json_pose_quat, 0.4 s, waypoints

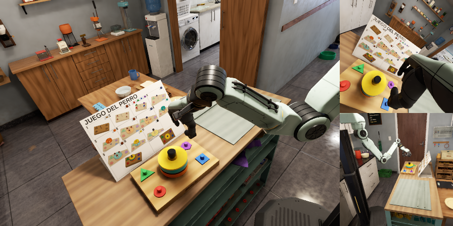R 618 219 1134, 1 0 -100, 84 -55 1, 25, tips 22 25 129, 22 87 130, 8 52 89, -13 49 80. Base. Camera 388 665 1590, 42 -69 -59, -89 -43 -13
{"arm": {"position": [0.618, 0.219, 1.134], "rotation": [0.001, 0.880, 0.475, 0.005], "gripper": 0.025, "thumb": [0.022, 0.025, 0.129], "index": [0.022, 0.087, 0.130], "middle": [0.008, 0.052, 0.089], "ring": [-0.013, 0.049, 0.080]}, "base": [0.000, 0.000, 0.000]}

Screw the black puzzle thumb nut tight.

{"arm": {"position": [0.602, 0.212, 1.138], "rotation": [0.001, 0.880, 0.475, 0.000], "thumb": [0.022, 0.025, 0.128], "index": [0.022, 0.088, 0.130], "middle": [0.008, 0.052, 0.090], "ring": [-0.013, 0.049, 0.079]}}
